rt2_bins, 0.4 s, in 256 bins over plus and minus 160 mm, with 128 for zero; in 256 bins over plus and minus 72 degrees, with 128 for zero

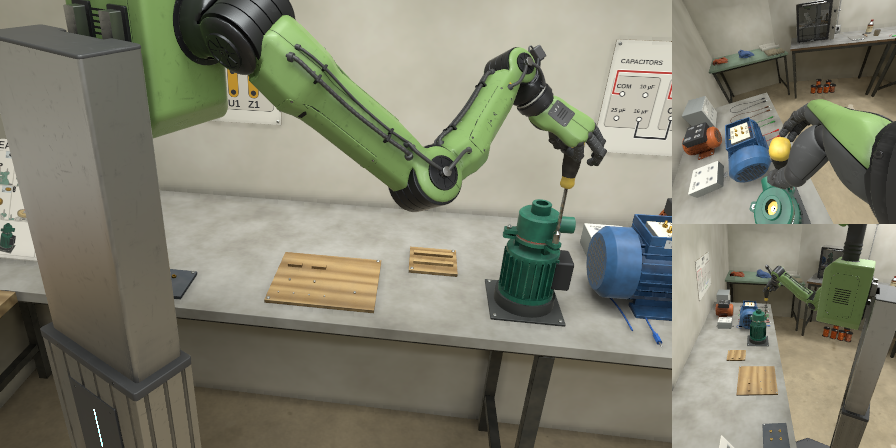R 602 -498 384, 62 -1 -79, -14 -99 -9, 56, tips 15 12 124, 23 82 125, 6 83 125, -10 40 66. Base. Camera -530 -760 767, 72 52 -46, 60 -80 2

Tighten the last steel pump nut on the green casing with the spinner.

0 128 128 129 128 148 139 106 128 128 128 128 128 128 128 128 128 128 128 128 128 128 128
